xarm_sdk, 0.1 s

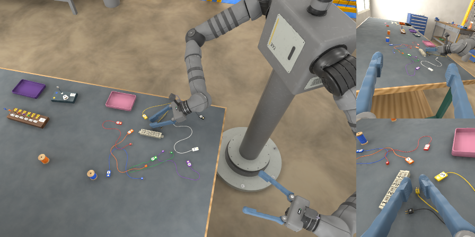R 666 -23 32, 89 -13 -44, -14 -99 0, 15. L 425 453 187, 65 -76 -7, -76 -65 2, 124. Camera 730 610 1016, -16 -52 -84, -95 31 -2
right.set_servo_cartesian([666.3, -23.3, 31.7, -179.4, -64.2, -8.6])
right.set_gripper_position(103)
left.set_servo_cartesian([424.6, 452.5, 187.3, 163.9, -85.8, -33.3])
left.set_gripper_position(850)

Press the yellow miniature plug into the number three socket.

right.set_servo_cartesian([666.3, -23.1, 21.4, -179.3, -64.3, -8.6])
left.set_servo_cartesian([424.5, 452.4, 187.5, 164.0, -85.9, -33.4])
